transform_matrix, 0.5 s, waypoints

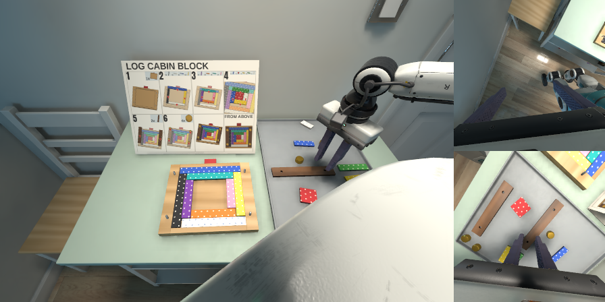R 272 -484 79, 0 0 -100, 100 -5 0, 31. L 259 402 307, 0 0 -100, 0 -100 0, 128. Base. Head -34 48. Camera 135 -44 523, 55 -38 -74, -56 -83 0
right matrix: 0.054 0.999 0.003 0.272 0.999 -0.054 0.001 -0.484 0.001 0.003 -1.000 0.079; gripper: 0.031
left matrix: 1.000 0.002 0.002 0.259 0.002 -1.000 -0.001 0.402 0.002 0.001 -1.000 0.307; gripper: 0.128
base: 0.000 0.000 0.000
head: -0.600 0.837

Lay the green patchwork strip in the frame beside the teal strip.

right matrix: 0.458 0.889 0.000 0.232 0.889 -0.458 0.002 -0.590 0.001 -0.001 -1.000 0.068
left matrix: 1.000 0.002 0.002 0.260 0.002 -1.000 -0.001 0.402 0.002 0.001 -1.000 0.307
head: -0.598 0.837
